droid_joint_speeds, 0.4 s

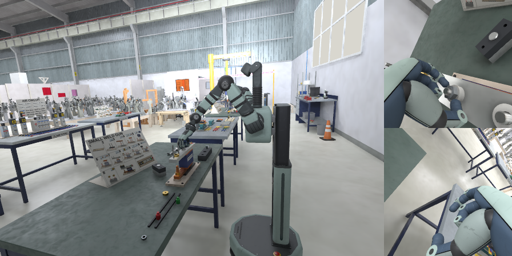R joints 159 53 44 87 75 -13 -52, 509 -408 315, 0 0 -100, 98 -20 0, 26, tips 13 13 91, 13 66 91, 5 37 62, -8 34 55. L joints 155 13 6 116 45 -10 37, 479 352 164, 1 0 -100, -51 -86 0, 14, tips 14 -21 91, 14 -58 92, 6 -36 62, -9 -34 55. Torso joints 720. Base. Camera 51 1452 518, 31 -93 -19, -95 -31 -6

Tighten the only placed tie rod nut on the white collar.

[0.00, 0.00, 0.00, 0.01, 0.00, 0.00, 0.00, 0.68, 0.000, 0.000, 0.000, 0.000, 0.000, 0.000, 0.000, 0.000, 0.000, 0.000, 0.000, 0.000, -0.08, -0.08, 0.04, -0.10, 0.11, -0.16, 0.23, 0.91, 0.000, -0.012, 0.001, 0.003, 0.016, 0.001, 0.000, 0.000, 0.000, 0.000, 0.000, 0.000, 0.000, 0.000, 0.000, 0.000]
